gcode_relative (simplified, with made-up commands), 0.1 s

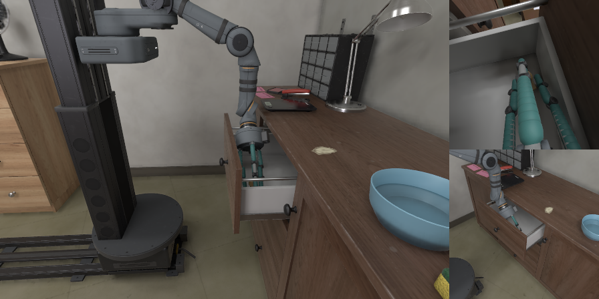R 514 -274 634, 1 -72 -69, -86 -35 36, 50. Base. Camera 372 -919 1090, 6 89 -44, 100 -6 1

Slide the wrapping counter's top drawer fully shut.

G91 G1 X-0.1 Y6.0 Z10.6
